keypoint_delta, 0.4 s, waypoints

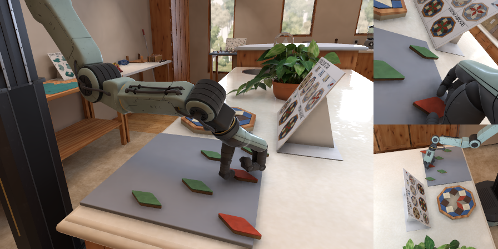R 136 367 569, 0 100 0, 89 0 46, 22, tips 22 28 129, 23 85 130, 8 53 89, -13 48 79. Base. Camera 1297, -1 36 93, 100 3 0

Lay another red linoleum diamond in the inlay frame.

R500502500506499503495499497t500504500i500495500m500500500r500501500 B500500500
